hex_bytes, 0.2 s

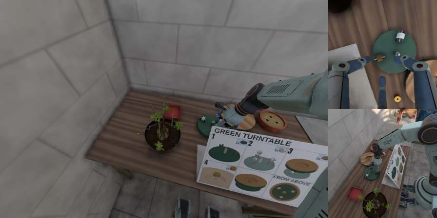R 304 529 348, -22 97 14, 84 12 54, 60, tips 0 -39 146, 33 19 146, -33 19 146. Base. Camera 644, 0 75 66, 100 0 0

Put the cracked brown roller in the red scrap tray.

7C37DB8758EF8216028FC800800800800800800800800800800800800
